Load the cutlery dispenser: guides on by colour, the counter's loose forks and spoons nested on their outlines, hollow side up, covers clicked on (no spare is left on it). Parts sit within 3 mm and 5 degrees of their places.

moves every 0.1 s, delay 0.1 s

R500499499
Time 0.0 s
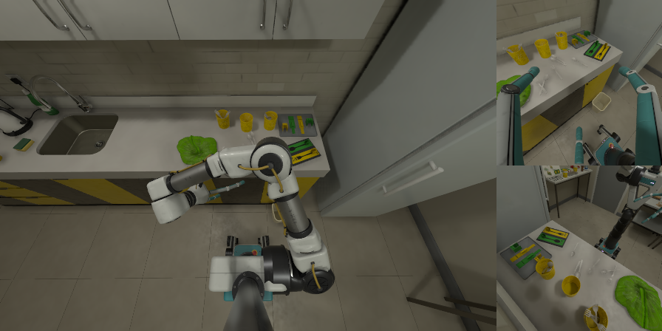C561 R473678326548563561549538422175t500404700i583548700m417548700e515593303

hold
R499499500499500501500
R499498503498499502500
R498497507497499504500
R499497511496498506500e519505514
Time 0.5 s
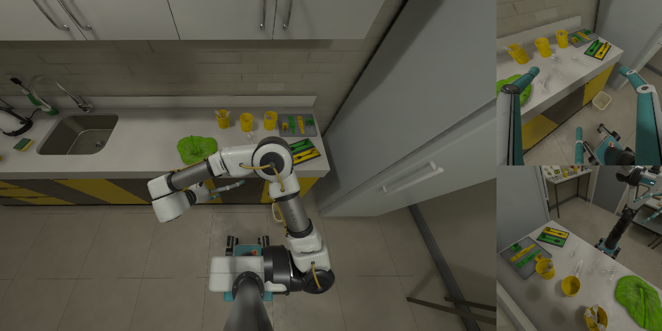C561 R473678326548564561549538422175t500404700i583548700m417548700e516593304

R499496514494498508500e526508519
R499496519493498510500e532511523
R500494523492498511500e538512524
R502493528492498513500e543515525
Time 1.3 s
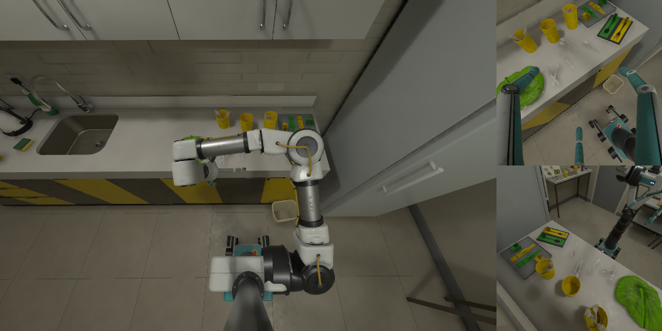C561 R473676343525583550544536418175t500404700i583548700m417548700e540601318

R528498553494500517500e568538520
R536501557496501517500e571543516
R545504560497502516500e573547510
R555508562499504515500e573550504
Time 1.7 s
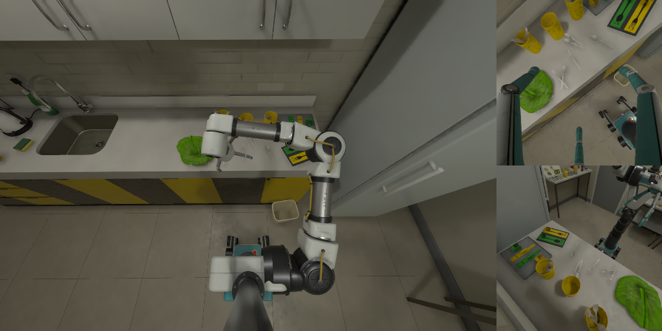C562 R482677361507590544536539415175t500404700i583548700m417548700e562614324

R565513562500505514500e575552496
R575518561502507512500e573552489
R585523557503508510500e572551481
R594526552504509507500e569550474
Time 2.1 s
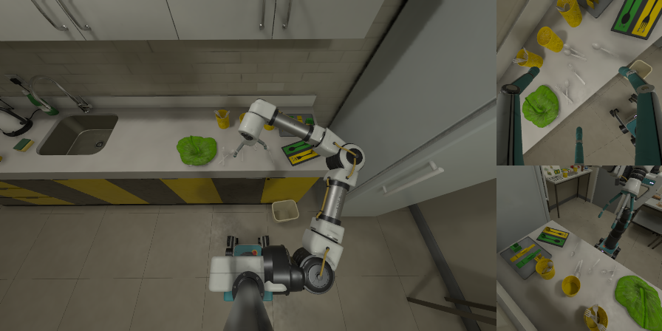C562 R500681380496590543525543413175t500404700i583548700m417548700e587630324

R601530545504509505500e566548468
R607533537504510502500e561545462
R612534528504511500500e558540456
R614534519504511498500e552534453
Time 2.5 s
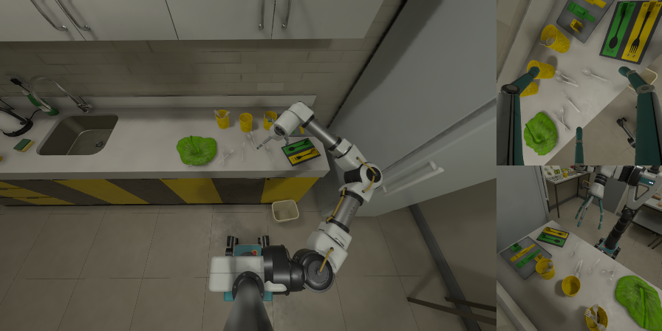C562 R533691397494588547513547413175t500404700i583548700m417548700e609647314

R614533510504511496500e547530451
R611531502504510494500e542525449
R607528495503509492500e536520451
R601523489502509491500e531515452
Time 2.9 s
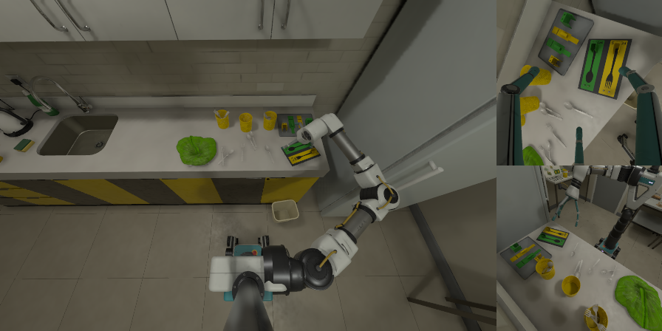C562 R578704403504586551503551414175t500404700i583548700m417548700e625658298

R593519485501508491500e525510457
R584516482501507491500e522508458
R573513481501506491500
R562509481500505492500
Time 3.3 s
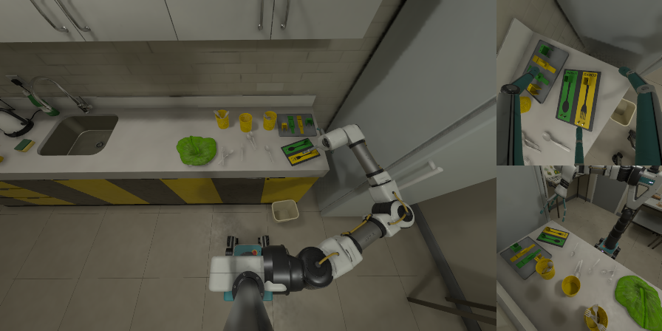C562 R610711398517584552500552415175t500404700i583548700m417548700e634662282

R550505483500504493500
R538503486500503495500
R525501489500502496500
R513500493
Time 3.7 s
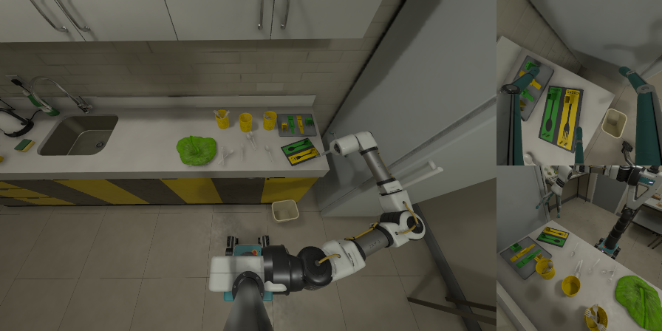C561 R628713393526582551500552415175t500404700i583548700m417548700e638662273

hold
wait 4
R498498499
R497497498
hold
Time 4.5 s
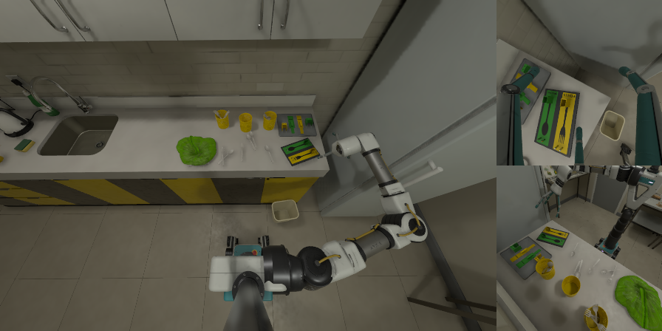C561 R631714392527582550501552415175t500404700i583548700m417548700e639662271

hold
hold
hold
B504500501
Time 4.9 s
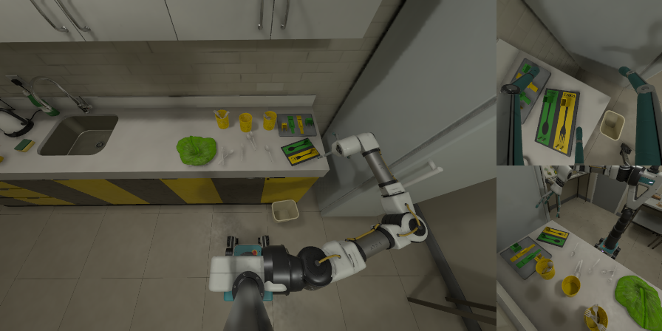C561 R630713392527582550501552415175t500404700i583548700m417548700e639662271

B514499503
B527498506
B540496509
B550496512
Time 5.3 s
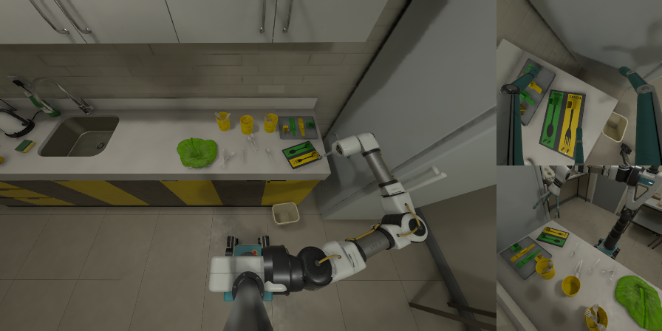C561 R630713393527582551501553415175t500404700i583548700m417548700e639662273

B558495514
B563495515
B565495516
B565496515
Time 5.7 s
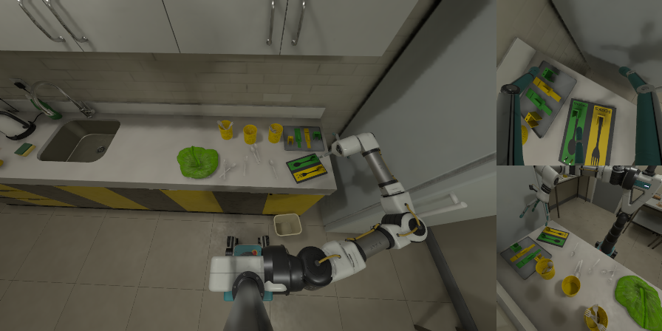C561 R630714392527582550501552415175t500404700i583548700m417548700e639662267

B561496514
B555496513
B545496512
B534497509
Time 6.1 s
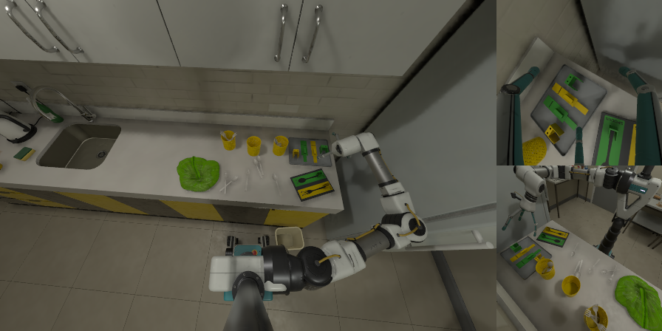C562 R630714391527582550501552415175t500404700i583548700m417548700e639661267

B522498505
hold
hold
hold
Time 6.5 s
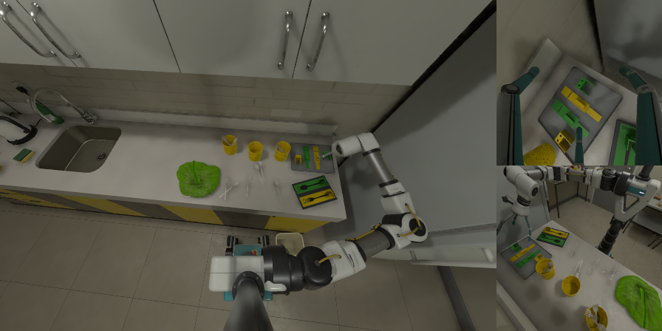C562 R630714391527582550501552415175t500404700i583548700m417548700e639661270

hold
hold
hold
hold
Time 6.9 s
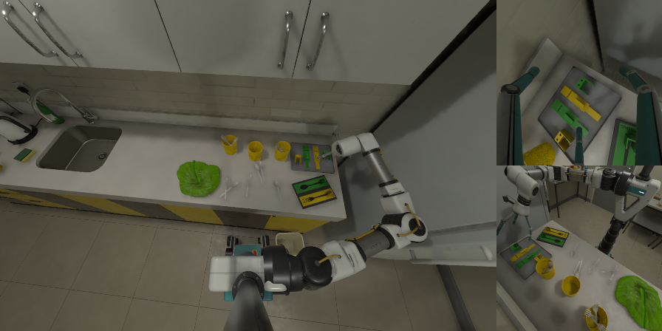C562 R630713392527582550501552415175t500404700i583548700m417548700e639662271

R500503501499500501500t500503500i498499500m502499500
R502508504498500502500t500508500i493496500m507496500
R504513508497499505500t500512500i490494500m510494500
R507514512495499507500t500511500i490494500m510495500
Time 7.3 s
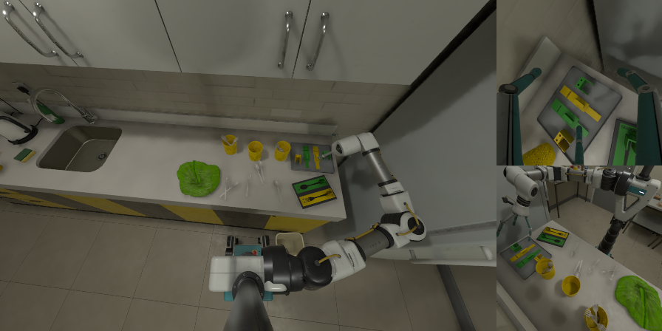C561 R631715393526583550500551414172t500408700i580546700m420546700e639662272

R510515517493499510500t500511500i491495500m509495500
R512516522491498512500t500511500i490495500m509495500
R513517524491498513500t500511500i491495500m509494500
R512518522491498512500t500511500i491494500m509494500
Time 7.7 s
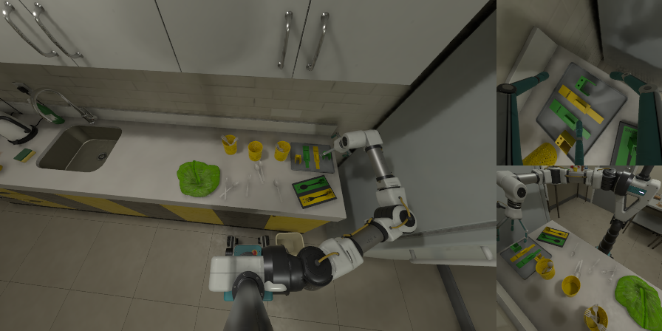C561 R633721398517589543496544410141t500424700i567539700m433539700e636664278

R509519517493499510500t500511500i491494500m509494500
R505521511496499507500t500511500i490494500m510495500
R502519505498500503500t500511500i490495500m510495500
R500515501t500511500i490495500m510495500
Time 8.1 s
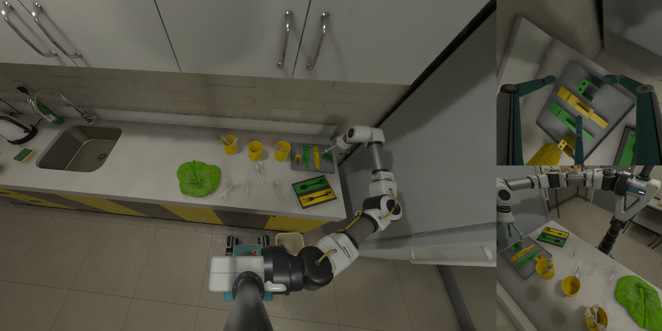C562 R636728404504594535493535407112t500439700i554531700m445531700e630667289

R499510499500500500500t500512500i490494500m510494500
R499506499t500512500i490494500m510494500
R499503499t500511500i490494500m510494500
Rt500505500i496498500m504497500
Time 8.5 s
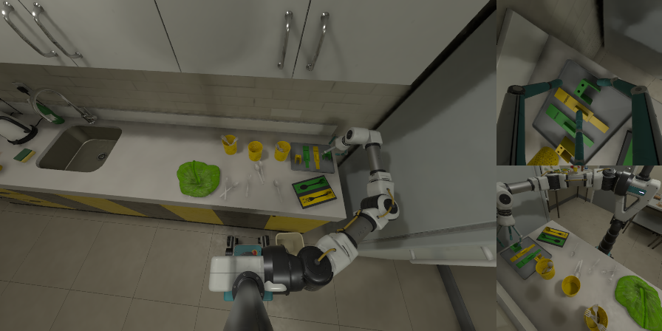C562 R636733404503594534492534406082t500454700i542524700m458524700e629669290

Rt500503500i496498500m504497500
Rt500504499i495497499m505497499
R499499498t500511498i487493498m513493498
Rt500499500i499500500m501500500
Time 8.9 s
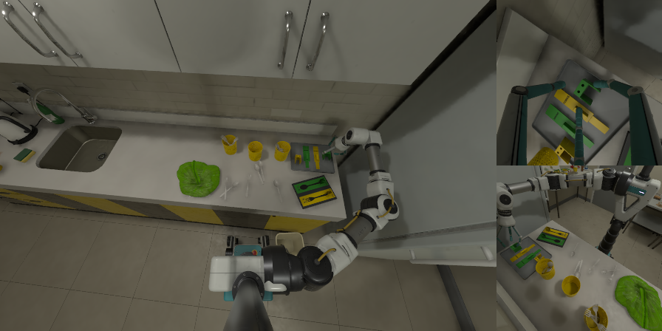C562 R636734404503594534492534406063t500463699i533519699m467519699e629669290

hold
Rt500494501i506503501
hold
R498501499
R498507498500501500500
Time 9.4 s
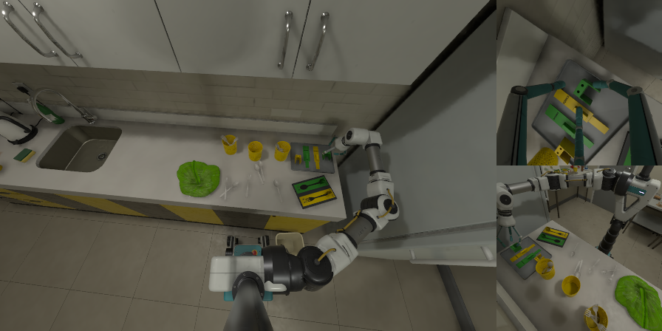C562 R637734404503594534492534406065t500461700i534519700m466519700e629669290

R498514498500502500500
R498520497500503500500
R498521498
R498519498
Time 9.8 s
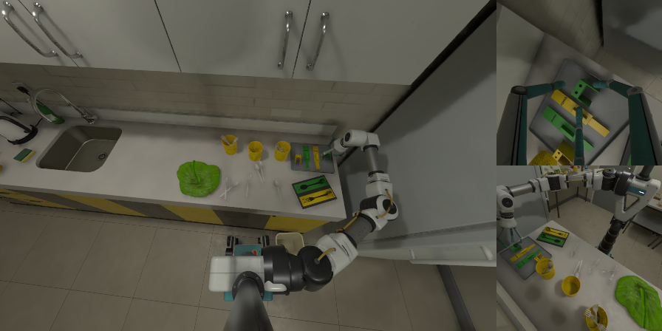C562 R636738404503594534491534406065t500461700i534519700m466519700e629671289

R498515498
R499511499
R499507499
hold
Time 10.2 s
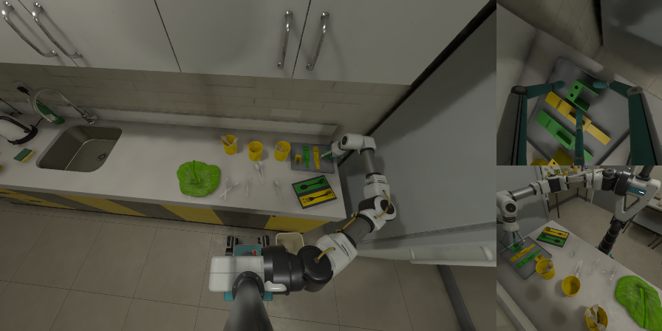C562 R636744404503594534490534407065t500461700i534519700m466519700e629673289

R498500499
hold
hold
hold
Rt500503500i498499500m502499500
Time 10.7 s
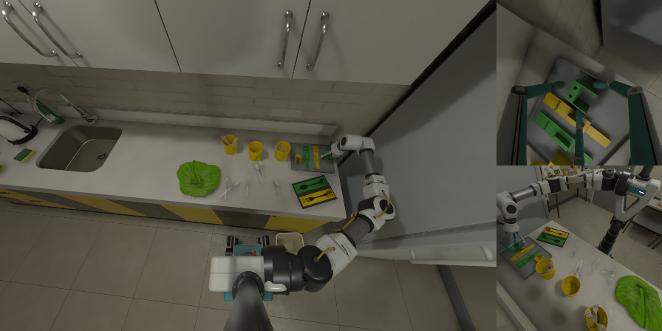C562 R636746404503594534490534407065t500461700i534519700m466519700e629673289

Rt500508500i493496500m507496500
Rt500512500i490494500m510494500
Rt500504499i495497499m505497499
Rt500507498i491495497m509495497
Rt500509497i486492496m514493496
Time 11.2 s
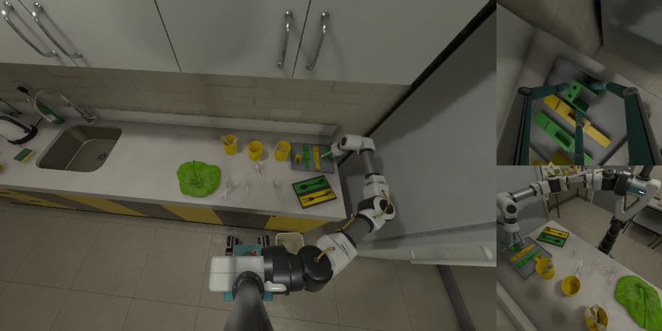C562 R636746404503594534490534407048t500471699i527515700m473515700e629673289

Ri486493497
hold
Rt500506499
Rm514494497
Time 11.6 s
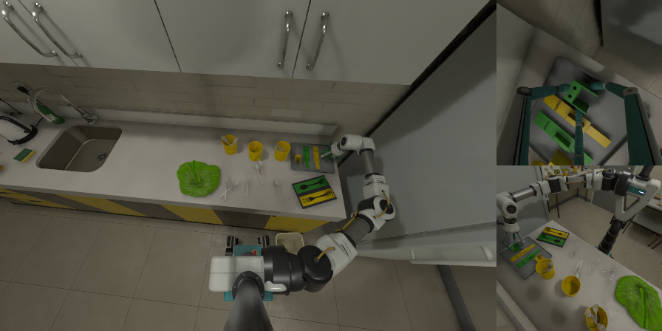C562 R636746404503594534490534407045t500473698i526514699m474514699e629673289

hold
hold
R499489498
R498480497501499498500i486495497
R492469491505495491500
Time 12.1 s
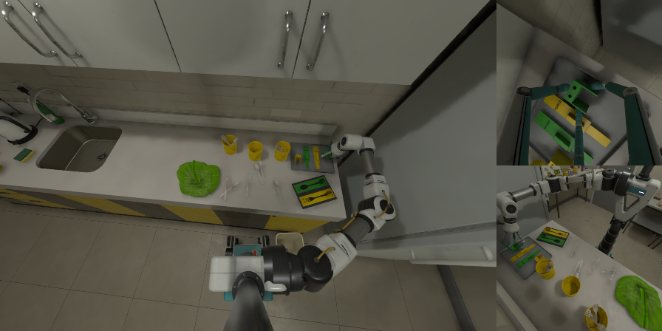C562 R636746404503594534490534407045t500472698i527514699m474514699e629673289

R484465482509490483500
R473468471512483474500
R465474463513477469500
R457482456507470469500
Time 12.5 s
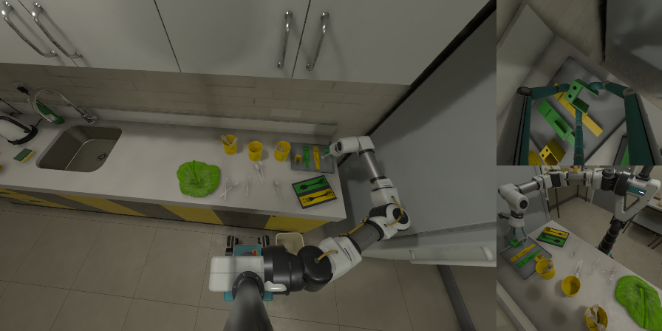C562 R632734399518587545510544411045t500473698i526514699m474514699e634668280

R452486451500464471500
R450489448492461473500
R450492446488459475500
R450494446486459476500
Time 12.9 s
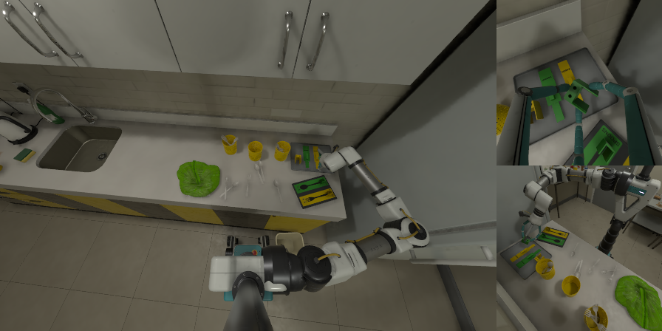C561 R617729383526579555559532426045t500473698i526514699m474514699e640664266

R450497446485458477500
R450499446485458478500i485495496m514495497
R451501447484458481500
R457503452480459490500
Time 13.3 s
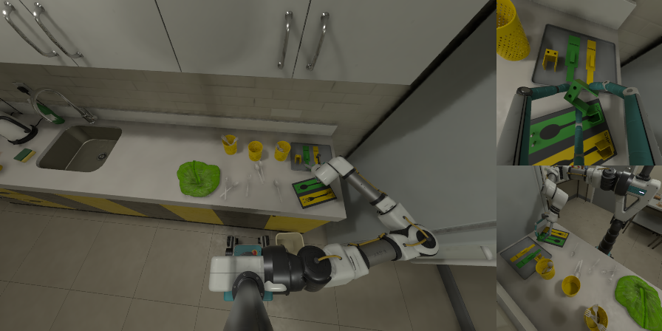C561 R600729365521582553592501462045t500473698i526514699m474514699e642662260

R464504460473461501500
R473504470467465513500
R479505479464470521500
R484506487466476525500e494507524
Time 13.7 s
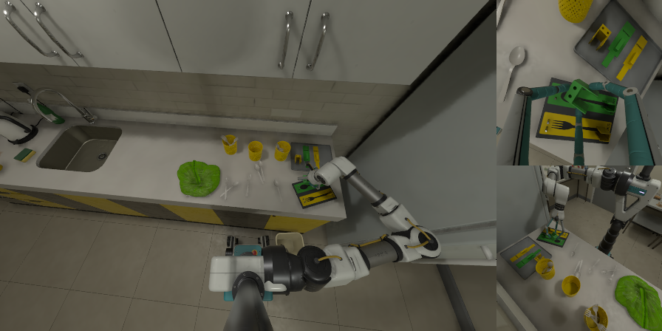C561 R587732350500595530600497507045t500473698i526515699m473514699e643661259

R488508492469480526500
R492510495478487520500
R495512496487493512500
R497510497495497505500m515495496
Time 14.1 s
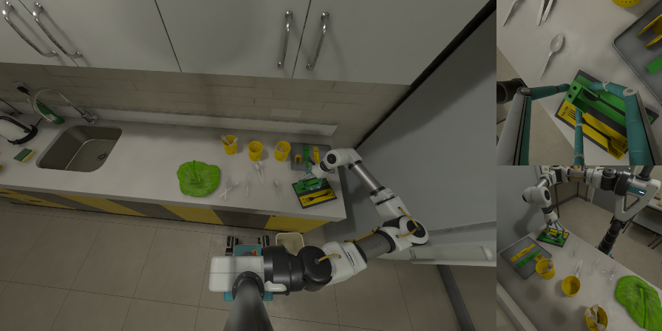C561 R582734345473596496593527524045t500473698i526515699m473514699e640664267

R498506498
hold
R499500499
hold
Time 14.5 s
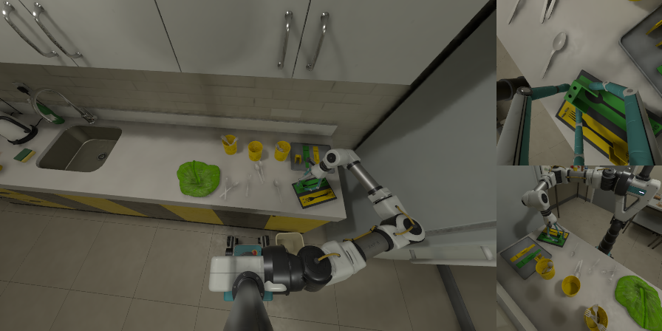C561 R581737344468594491591533525045t500473698i526515699m474514699e639666269

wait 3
R500499499
R502500498500499500500m516496496
R502501498
R501502498
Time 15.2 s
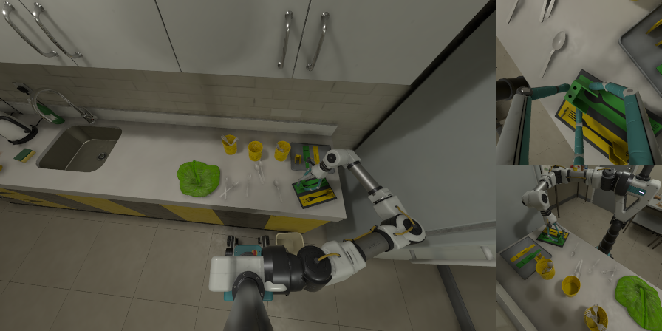C561 R581738344469595491591533525045t500473698i526515699m474515699e639665269

R500503499t500505499
R499504499i484495496
R499505499
R499506499
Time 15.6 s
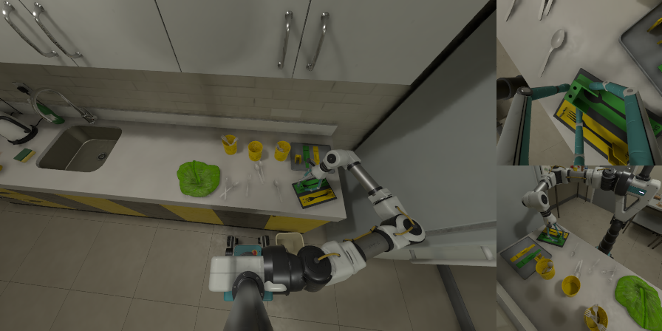C561 R582739344469595491591533525045t500473698i526515699m474515699e639666269

R499506499
R499506499
R499505499
R499505499i485496496
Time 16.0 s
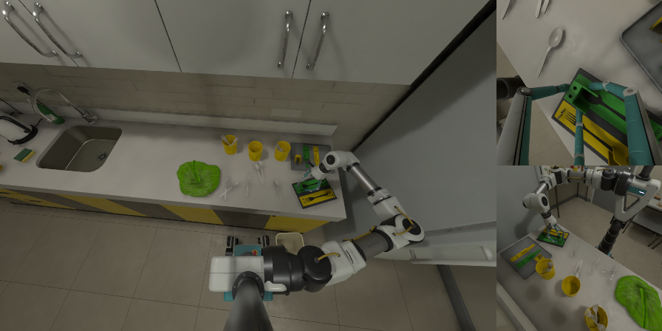C561 R582742344469595491591533525045t500473698i526515699m474515699e639666269

R499505499
R499504499i484496496
R499503499i484495496
R499502499
